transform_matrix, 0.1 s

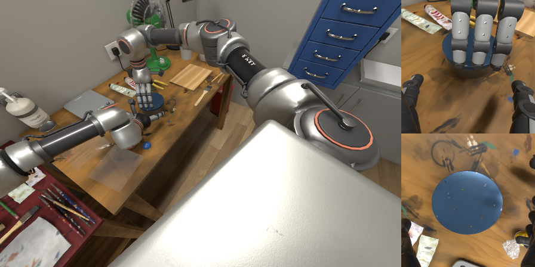R 707 -267 896, 0 0 -100, -78 62 0, 126, tips 0 -91 135, 23 91 136, 0 91 136, -23 91 136. L 628 -192 867, 68 -54 -50, -62 -78 0, 126, tips 0 76 145, 23 -103 129, 0 -74 147, -23 -103 129. Base. Head -43 54. Camera 103 -50 1379, 43 -40 -81, -68 -73 0
right matrix: -0.622 -0.783 0.002 0.707 -0.783 0.622 0.001 -0.267 -0.002 -0.001 -1.000 0.896; gripper: 0.126; thumb: 0.000 -0.091 0.135; index: 0.023 0.091 0.136; middle: 0.000 0.091 0.136; ring: -0.023 0.091 0.136
left matrix: 0.397 -0.620 0.677 0.628 -0.309 -0.785 -0.537 -0.192 0.864 0.004 -0.503 0.867; gripper: 0.126; thumb: 0.000 0.076 0.145; index: 0.023 -0.103 0.129; middle: 0.000 -0.074 0.147; ring: -0.023 -0.103 0.129
base: 0.000 0.000 0.000
head: -0.748 0.941

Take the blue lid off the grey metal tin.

right matrix: -0.622 -0.783 -0.002 0.710 -0.783 0.622 0.005 -0.264 -0.003 0.005 -1.000 0.870; thumb: 0.000 -0.088 0.137; index: 0.023 0.088 0.138; middle: 0.000 0.088 0.138; ring: -0.023 0.088 0.138
left matrix: 0.397 -0.620 0.677 0.628 -0.309 -0.785 -0.537 -0.191 0.864 0.004 -0.503 0.867; index: 0.023 -0.102 0.129; ring: -0.023 -0.102 0.129
